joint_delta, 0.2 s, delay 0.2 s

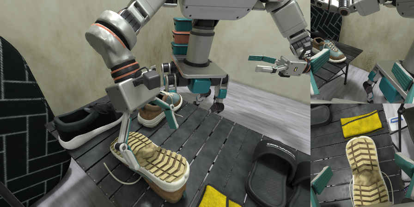R joints 83 34 -32 56 94 -92 -16, 844 -395 651, 35 36 -87, 71 -70 0, 144. L joints 54 40 -41 99 -76 92 -116, 469 84 722, -40 -91 -7, -92 40 -2, 144. Torso joints 103. Camera 1078 -438 952, -80 11 -59, 11 99 4

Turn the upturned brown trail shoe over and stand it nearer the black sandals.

R531398487312417625386501
